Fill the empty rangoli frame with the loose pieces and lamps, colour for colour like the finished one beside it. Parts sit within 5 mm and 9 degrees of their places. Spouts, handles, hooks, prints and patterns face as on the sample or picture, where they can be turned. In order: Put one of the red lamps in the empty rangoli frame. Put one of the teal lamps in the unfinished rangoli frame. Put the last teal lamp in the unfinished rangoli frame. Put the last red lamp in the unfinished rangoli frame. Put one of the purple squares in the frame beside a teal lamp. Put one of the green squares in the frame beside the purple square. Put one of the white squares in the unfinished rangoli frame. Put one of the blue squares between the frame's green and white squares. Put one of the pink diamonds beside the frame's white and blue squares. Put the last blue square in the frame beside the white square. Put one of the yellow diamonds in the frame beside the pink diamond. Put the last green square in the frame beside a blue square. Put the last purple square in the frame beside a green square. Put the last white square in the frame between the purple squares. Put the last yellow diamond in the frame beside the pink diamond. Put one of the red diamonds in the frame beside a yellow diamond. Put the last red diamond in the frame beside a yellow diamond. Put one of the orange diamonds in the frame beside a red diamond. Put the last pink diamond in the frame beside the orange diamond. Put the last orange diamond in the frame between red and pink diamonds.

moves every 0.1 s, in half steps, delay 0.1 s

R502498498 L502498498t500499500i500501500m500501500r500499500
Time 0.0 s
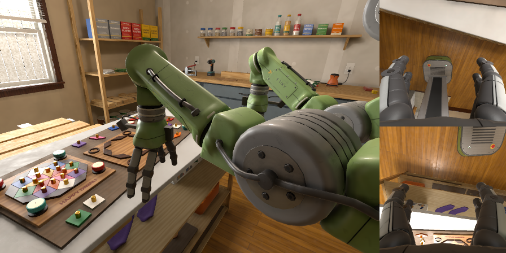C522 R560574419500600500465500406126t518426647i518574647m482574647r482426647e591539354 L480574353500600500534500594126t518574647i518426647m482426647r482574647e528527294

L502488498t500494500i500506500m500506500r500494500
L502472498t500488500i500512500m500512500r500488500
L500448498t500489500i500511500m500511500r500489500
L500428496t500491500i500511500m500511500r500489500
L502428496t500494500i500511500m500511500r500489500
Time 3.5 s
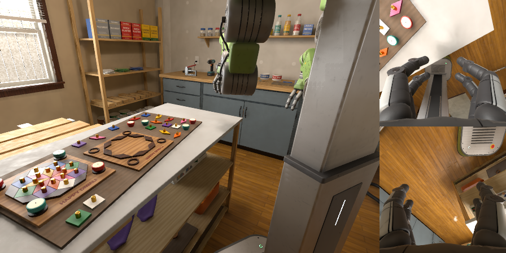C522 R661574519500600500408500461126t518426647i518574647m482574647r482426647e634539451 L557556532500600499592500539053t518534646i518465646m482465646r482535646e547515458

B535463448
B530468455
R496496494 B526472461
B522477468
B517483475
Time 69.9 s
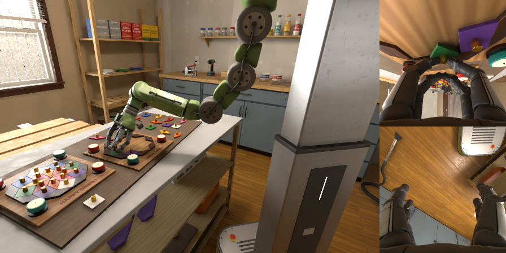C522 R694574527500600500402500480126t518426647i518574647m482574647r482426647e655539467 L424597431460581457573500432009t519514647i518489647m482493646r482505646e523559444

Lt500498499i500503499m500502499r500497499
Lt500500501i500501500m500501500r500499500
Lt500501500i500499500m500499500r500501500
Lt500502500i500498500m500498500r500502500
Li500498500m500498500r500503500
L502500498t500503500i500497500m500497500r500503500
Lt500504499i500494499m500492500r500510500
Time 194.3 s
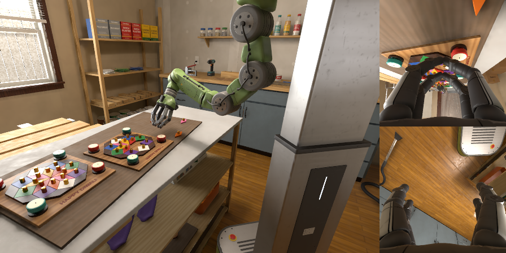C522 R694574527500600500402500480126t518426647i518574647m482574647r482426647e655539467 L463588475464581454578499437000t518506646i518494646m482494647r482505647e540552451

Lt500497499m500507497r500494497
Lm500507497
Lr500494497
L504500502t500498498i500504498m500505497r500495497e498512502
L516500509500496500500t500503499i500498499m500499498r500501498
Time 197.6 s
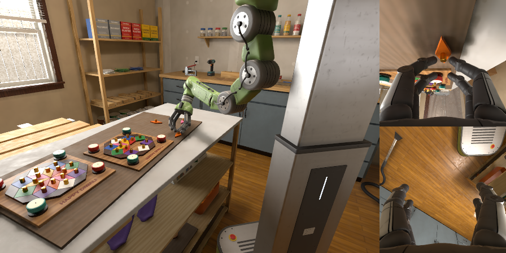C522 R694574528500600500402500480126t518426647i518574647m482574647r482426647e655539467 L486600485470581449586500450022t518519647i518481647m482481646r482518647e545553451

hold
hold
Lt500496500i500503500m500502500r500497500
L502500498t500494500i500505500m500504500r500495500
Lt500494500i500505500m500505500r500495500
Lt500494500i500505500m500505500r500495500
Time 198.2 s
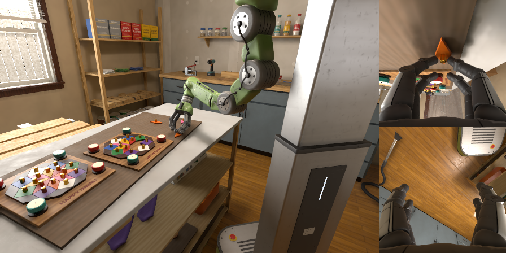C522 R694574528500600500402500480126t518426647i518574647m482574647r482426647e655539467 L486600485470581450586500450011t518513647i518485647m482485646r482514647e545553451

Lt500494500i500505500m500505500r500495500
Lt500499500i500501500m500505500r500495500
Lt500500499m500505500r500494500
Lm500505500r500494500
Li500501499m500505500
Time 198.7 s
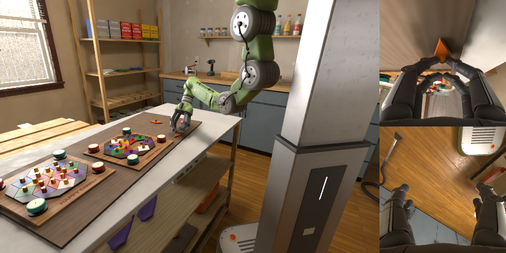C522 R694574528500600500402500480126t518426647i518574647m482574647r482426647e655539467 L486600485470581450586500450011t518512647i518486647m482492647r482507647e545553451

Lt500497499i500504499m500501499r500498499
Lt500494498i500509497m500506497r500493496
Lt500490496i500514495m500510494r500488494
L500498498t500490496i500515494m500512494r500487494
L500490498t500490496r500488494
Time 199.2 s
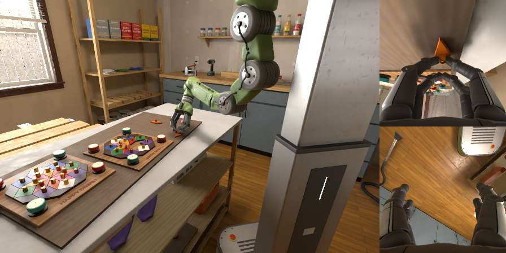C522 R694574527500600500402500480126t518426647i518574647m482574647r482426647e655539467 L486600485470581450586500450008t518511647i518487647m482493646r482505646e545553451

L498478498
L494462496500502500500
L486450495
L465452488500506500500
L443464481500510500500
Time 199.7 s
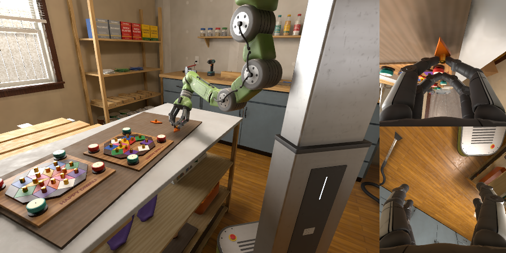C522 R694574527500600500402500480126t518426647i518574647m482574647r482426647e655539467 L482590484469581450585500447007t518511647i518487647m482493646r482505646e544550452

L421482470500516500500e484492501
L404492462500520500500
L402498452500520502500
L405500444500522502500
L411500436500522502500
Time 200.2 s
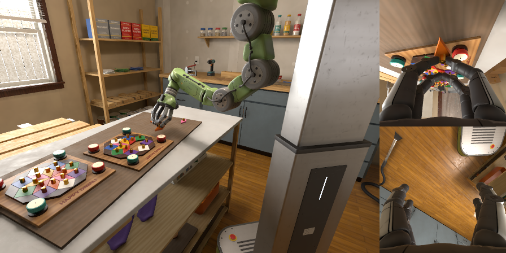C522 R694574528500600500402500480126t518426647i518574647m482574647r482426647e655539467 L458588473462581456575499434007t518511647i518487647m482493646r482505646e539550451

L419498430500522502500
L431502431500520502500
L443510439500516502500
L462520454500512502500
L477528471500508502500
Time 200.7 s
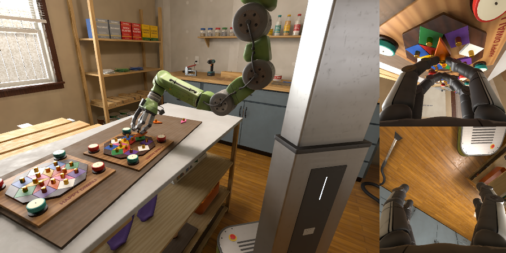C522 R694574527500600500402500480126t518426647i518574647m482574647r482426647e655539467 L440590457455581462564500423007t518511647i518487647m482493646r482505646e536553447

L489524486
L498516494
hold
hold
hold
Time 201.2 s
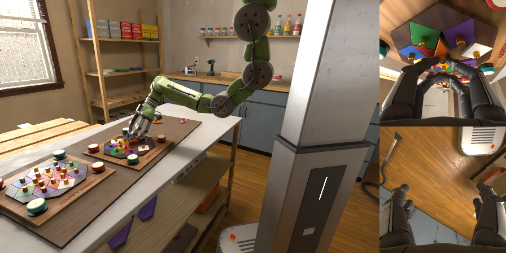C522 R694574527500600500402500480126t518426647i518574647m482574647r482426647e655539467 L439594456454581463563500422007t518511647i518487647m482493646r482505646e537554446

L504502498500504500500
L506506498500508500500
L504508498
L502508500
L500508498
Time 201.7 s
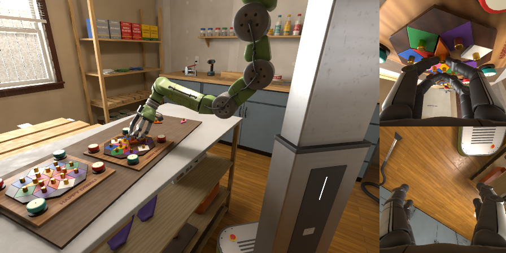C522 R694574527500600500402500480126t518426647i518574647m482574647r482426647e655539467 L440596456453581465560500420007t518511647i518487647m482493646r482505646e538555446

L500508498
L502506500
L502504502
hold
hold
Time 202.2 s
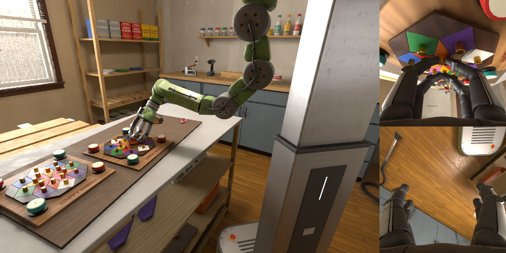C522 R694574527500600500402500480126t518426647i518574647m482574647r482426647e655539467 L440597456453581465560500420007t518511647i518487647m482493646r482505646e538555446

hold
Lt500495498i500507497m500506497r500494497
Lt500500499i500501500m500501500r500499500
Lt500501500i500499500m500499500r500501500
Lt500501500i500498500m500498500r500502500
Lt500502500i500498500m500498500
Lt500503500i500497500m500497500r500503500
Lt500506500i500494500m500492500r500511500
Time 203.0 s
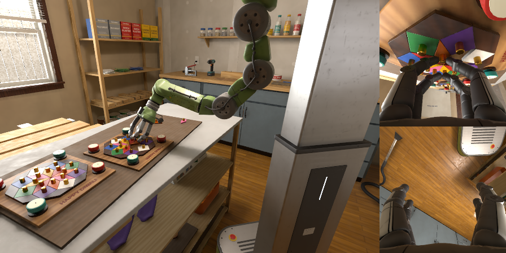C522 R694574527500600500402500480126t518426647i518574647m482574647r482426647e655539467 L440597456453581465560500420013t518514647i518485647m482491646r482507646e538555446

Lt500504500i500497500m500492501
hold
hold
L502496498m500498500
L502490498
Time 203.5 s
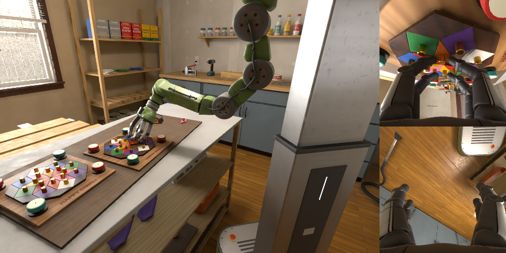C522 R694574527500600500402500480126t518426647i518574647m482574647r482426647e655539467 L440597456453581465560500420021t518518647i518481647m482483647r482518646e538555446

L502480502500502498500
L506470510500506496500
L515466527498512490500
L528472549495520484500
L539478570495530476500
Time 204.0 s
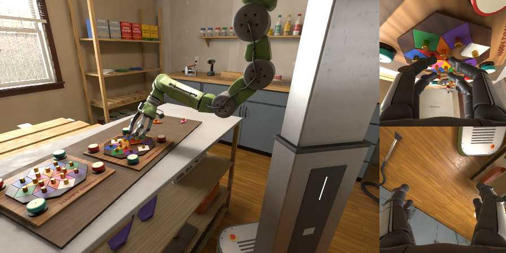C522 R694574527500600500402500480126t518426647i518574647m482574647r482426647e655539467 L442591461455583467554496416021t518518647i518481647m482482647r482518646e537553447

L550488590495538470500
L557494602494544466500
L559498605494546466500
L561500607497548468500
L561502605501550468500
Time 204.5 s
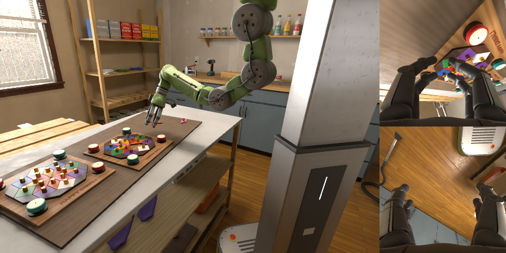C522 R694574528500600500402500480126t518426647i518574647m482574647r482426647e655539467 L456589486468592476517481403021t518518647i518481647m482482647r482518646e535547455

L563502605503550470500
L563502607503550472500
L565506607505552472500
L565506607507552474500
L565508603509552476500
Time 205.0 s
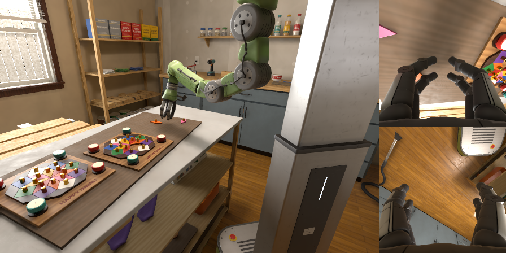C522 R694574527500600500402500480126t518426647i518574647m482574647r482426647e655539467 L474591515485598488466484407021t518518647i518481647m482482647r482518646e532543466

L563510599511550477500
L556512586511544481500
L543516566509534486500
L528516541508522490500
L513512519
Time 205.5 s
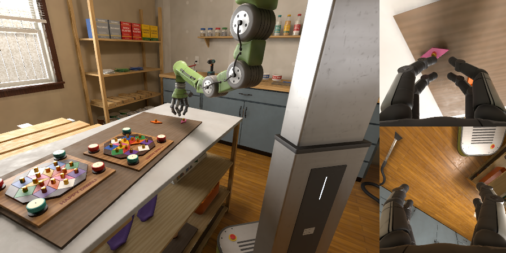C522 R694574528500600500402500480126t518426647i518574647m482574647r482426647e655539467 L489595539499600499431499427021t518518647i518481647m482482647r482518646e530541475

L504506504
hold
L500500498
hold
hold
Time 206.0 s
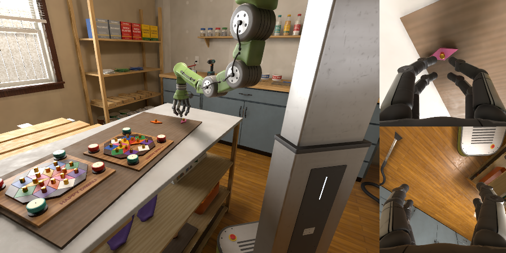C522 R694574527500600500402500480126t518426647i518574647m482574647r482426647e655539467 L489596540500600500431500428021t518518647i518481647m482482647r482518646e530541475

L502506498e500514500
L502516498e500518500
L502522498e502514498
L500524500e502506498
L500522498
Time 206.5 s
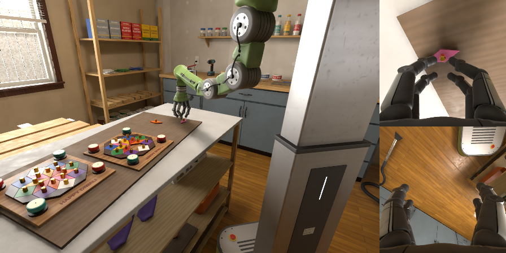C522 R694574527500600500402500480126t518426647i518574647m482574647r482426647e655539467 L490601540500600500431500428021t518518647i518481647m482482647r482518646e530544475

L500514498
hold
hold
hold
Lt500495500i500506500m500505500r500496501
hold
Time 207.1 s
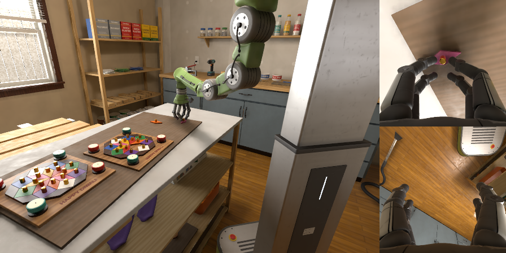C522 R694574527500600500402500480126t518426647i518574647m482574647r482426647e655539467 L489602540500600500431500428019t518517647i518482647m482482647r482517646e530545475

Lt500495500i500506499m500505500r500495500
Lt500495500i500507500m500505500r500494500
Lt500497500i500503500m500505500r500494500
Lt500500499i500501500m500505500r500494500
Lt500500499i500501499m500505500r500494500
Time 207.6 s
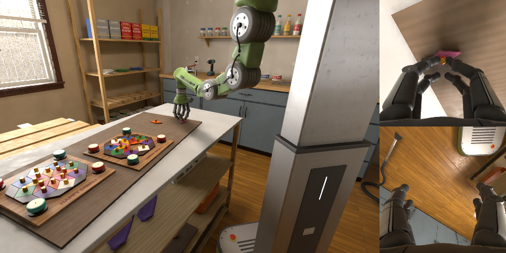C522 R694574527500600500402500480126t518426647i518574647m482574647r482426647e655539467 L489602540500600500431500428010t518513647i518487648m482489647r482510647e530545475

Lm500505500r500495500
Lt500496499i500506498m500503498r500496498
Lt500492498i500511496m500507496r500492496
Lt500489496i500516494m500512494r500488493
Lm500512494
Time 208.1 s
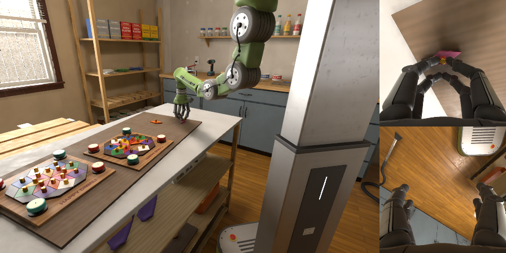C522 R694574528500600500402500480126t518426647i518574647m482574647r482426647e655539467 L489602540500600500431500428008t518512647i518488647m482493646r482505646e530545475

L500494498t500490496i500516494r500488494
L500484498
L500470496
L496456490500496500500i500515493
L487450475500486500500
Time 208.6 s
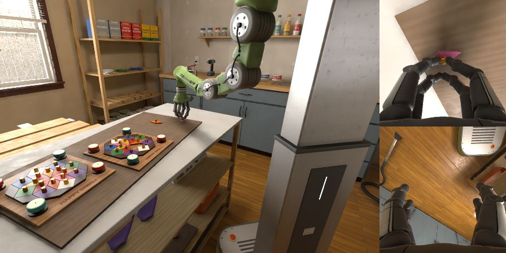C522 R694574528500600500402500480126t518426647i518574647m482574647r482426647e655539467 L489597539500600500432500427007t518512647i518489647m482494646r482505646e530543474

L476456455500474500500
L463472432500460500500
L450488410500448500500
L443496396500440500500
L443498394498438500500
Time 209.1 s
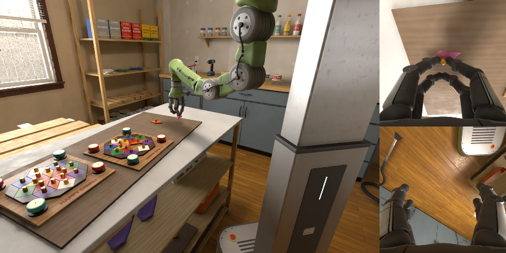C522 R694574527500600500402500480126t518426647i518574647m482574647r482426647e655539467 L478590520500600501465501406007t518512647i518489647m482494646r482505646e529544464

L445500392498436498500
L445500392498436500500
L447500394498438500500
L449500394498438500500
L449500392500438500500
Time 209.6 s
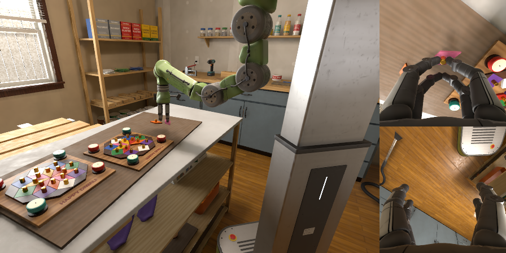C522 R694574527500600500402500480126t518426647i518574647m482574647r482426647e655539467 L465590495500600501517500401007t518512647i518489647m482494646r482505646e528547454

L451500392500436500500
L451498394498436500500
L453498396498438500500
L455500396498438500500e475496473
L455498398498440502500e475494473
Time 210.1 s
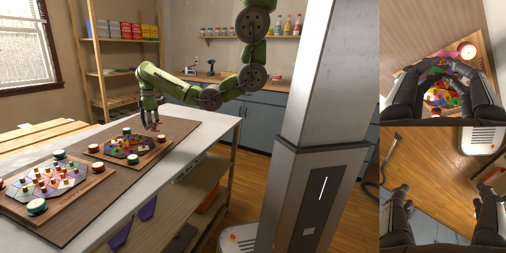C522 R694574527500600500402500480126t518426647i518574647m482574647r482426647e655539467 L452590466501600501569500428007t518512647i518489647m482494646r482505646e522548446

L460502410498446502500
L469508425498454500500
L480514449498468500500
L489524472500484502500i500512495m500510496r500490495
L495526488500492502500t500491496i500511496m500508496r500492496
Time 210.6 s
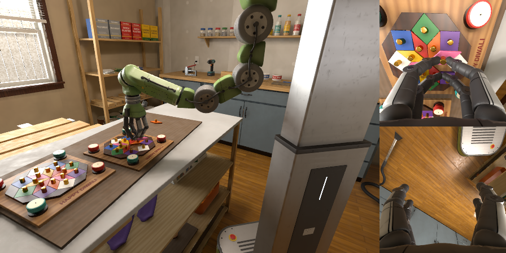C522 R694574527500600500402500480126t518426647i518574647m482574647r482426647e655539467 L443593447501600500592500462007t518512647i518489647m482494646r482505646e517549441

L500518496t500494497i500507497m500504498r500496498
L502510500
Lt500494498
Lt500495498
L502498498
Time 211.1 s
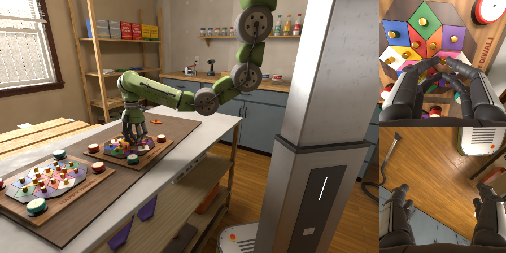C522 R694574527500600500402500480126t518426647i518574647m482574647r482426647e655539467 L442597446500600500593500464008t518512647i518488647m482493646r482505646e518550441

hold
L502500498500502500500
L502502500500504500500
L502504500500504500500
L502506500
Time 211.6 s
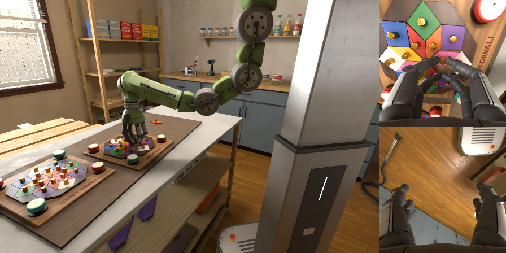C522 R694574527500600500402500480126t518426647i518574647m482574647r482426647e655539467 L442598446500600500592500462008t518512647i518488647m482493646r482505646e518550441

L502508500
L502510498
L502508498
L502504500
L502502502
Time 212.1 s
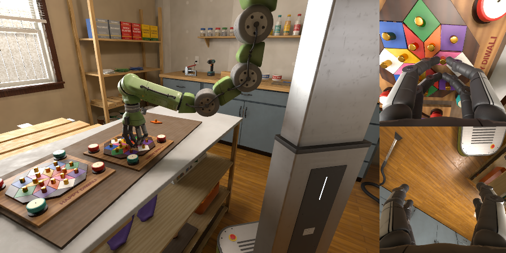C522 R694574527500600500402500480126t518426647i518574647m482574647r482426647e655539467 L443600446500600500592500462008t518512647i518488647m482493646r482505646e518551441

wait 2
Lt500495498i500506498
Lt500498499i500502499m500501499r500499499
Lt500501500i500499500m500499500r500501500
Lt500501500i500499500m500499500r500501500
Lt500502500i500498500m500498500r500502500
Lt500503500i500498500m500497500r500503500
Lt500506500i500494500m500492500r500508500
Lt500504500m500492501r500510501
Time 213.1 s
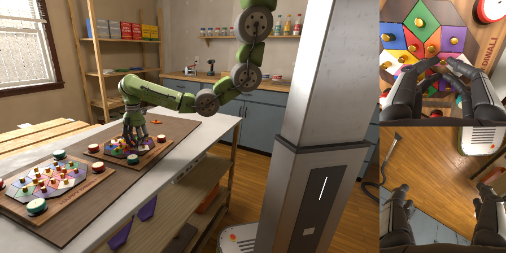C522 R694574527500600500402500480126t518426647i518574647m482574647r482426647e655539467 L443600447500600500592500462014t518516647i518485647m482490646r482509646e518551441

Lt500502500m500493501
Li500499500
hold
L502492498
L502484498r500501500
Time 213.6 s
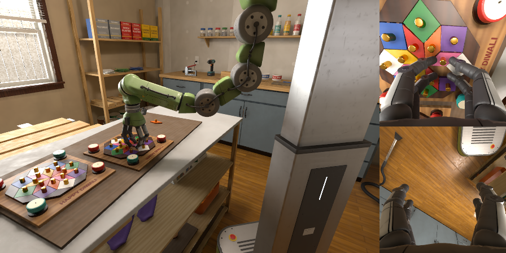C522 R694574527500600500402500480126t518426647i518574647m482574647r482426647e655539467 L443600447500600500592500462022t518519647i518481647m482482647r482517647e518551441

L502474502500502500500
L500468508500504500500
L501470524500512502500
L504476546500524504500
L503484572500536506500
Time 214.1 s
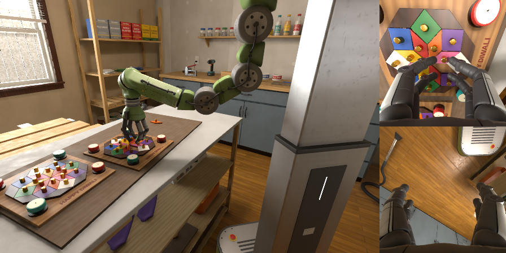C522 R694574527500600500402500480126t518426647i518574647m482574647r482426647e655539467 L443593450499600500590501456021t518519647i518481647m482482647r482518647e518549443

L504492594500546506500
L505494606500552508500
L505496612500556508500
L505496614500556508500
L507496614498556510500
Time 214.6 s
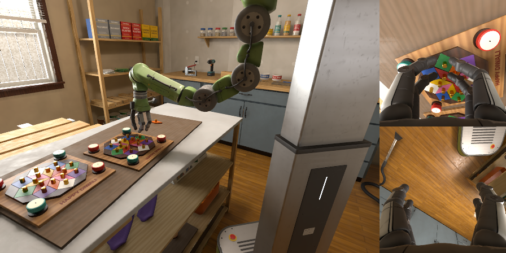C522 R694574528500600500402500480126t518426647i518574647m482574647r482426647e655539467 L443592477493600501560505420021t518519647i518481647m482482647r482518647e518548452

L509496612498556510500
L509496614498554510500
L509498614496554510500
L509498614494554510500
L511500610494554510500
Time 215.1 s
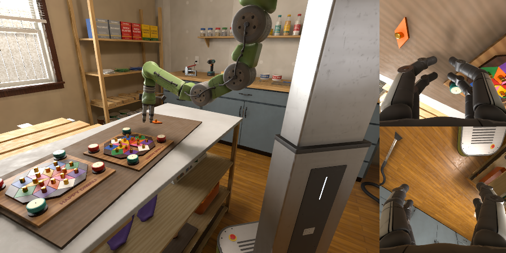C522 R694574527500600500402500480126t518426647i518574647m482574647r482426647e655539467 L445591509485599503513505401021t518519647i518481647m482482647r482518647e516545466

L511504602496550510500
L510510582496540508500
L509514558498528506500
L505512530500516504500
L500508510
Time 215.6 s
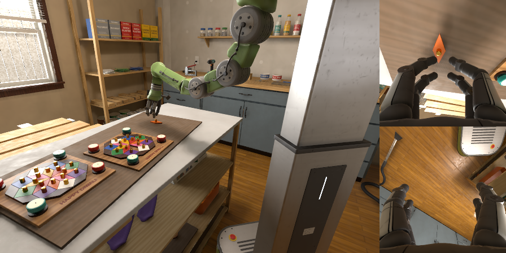C522 R694574528500600500402500480126t518426647i518574647m482574647r482426647e655539467 L447594531480598505476500403021t518519647i518481647m482482647r482518647e515542475

hold
hold
L502498498500500500500
hold
hold
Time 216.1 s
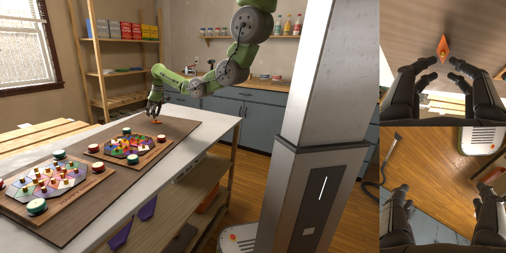C522 R694574527500600500402500480126t518426647i518574647m482574647r482426647e655539467 L447595532480598505475500403021t518519647i518481647m482482647r482518647e515542475

L500504498
L500512498
L502522498
L502524498
L502520498
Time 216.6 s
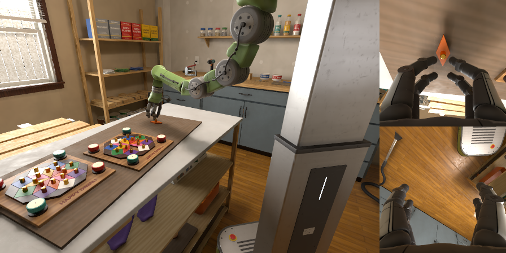C522 R694574527500600500402500480126t518426647i518574647m482574647r482426647e655539467 L447599532480598505475500403021t518519647i518481647m482482647r482518647e515543475

L500512498
L502506498
hold
hold
hold
Lt500497500i500504500m500503500r500496500
